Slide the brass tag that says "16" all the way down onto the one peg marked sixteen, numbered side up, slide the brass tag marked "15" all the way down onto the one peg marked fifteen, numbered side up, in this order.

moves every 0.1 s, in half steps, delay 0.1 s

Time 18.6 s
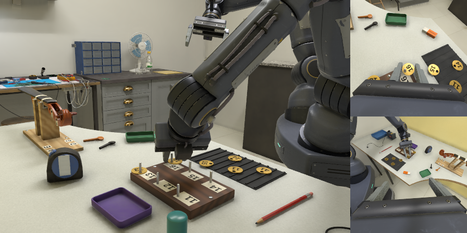C514 R523504506480563425402487515110e610447558 L500566415487572568598500518034e561467385

hold
hold
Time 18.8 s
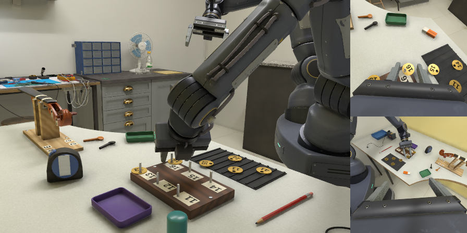C514 R523504506480563425402487515110e610447558 L500566415487572568598500518049e561467385

hold
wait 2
L502488501
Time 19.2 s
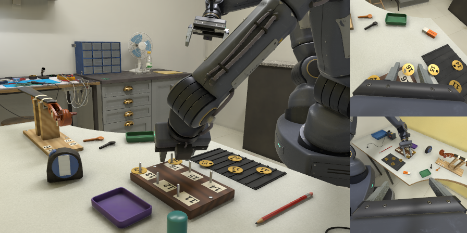C514 R523504506480563425402487515110e610447558 L500566415487572568598500518049e561467385

L502476501
L502460501
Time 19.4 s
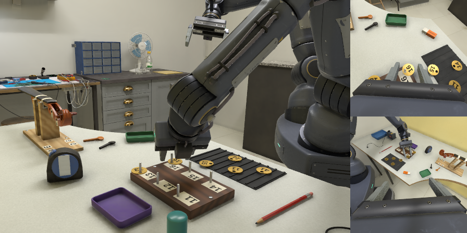C514 R523504506480563425402487515110e610447558 L500565415487572568598500518049e562467386

L506450501
L526450506500498500500
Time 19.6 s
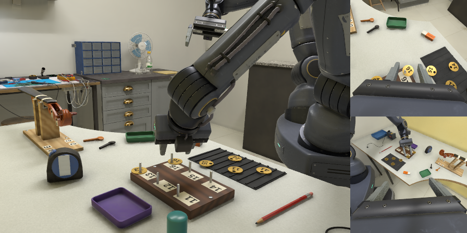C514 R523504506480563425402487515110e610447558 L500561415487572568598500518049e563465387

L548458515498496499500
L568476520498494499500
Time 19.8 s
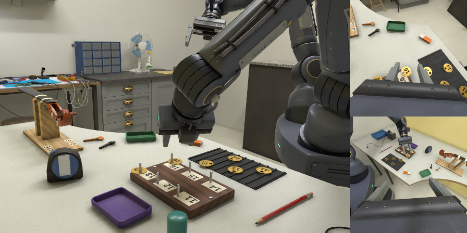C514 R523504506480563425402487515110e610447558 L503556416487573568598500519049e567462388

L572494522498494499500
L563508518500494500500
